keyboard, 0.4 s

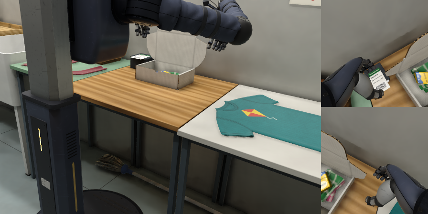R 266 240 1360, -32 95 -3, 51 20 84, 66, tips 15 6 124, 21 88 126, 5 87 125, -13 88 122, -27 88 110. L -89 239 1613, 10 95 -31, -58 -20 -79, 66, tips 15 -6 124, 21 -87 125, 4 -87 125, -12 -88 122, -28 -90 109. Base. Camera 445, 2 39 92, 100 -6 0

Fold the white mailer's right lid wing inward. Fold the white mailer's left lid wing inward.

R> d6 r1 w9 q1 j1
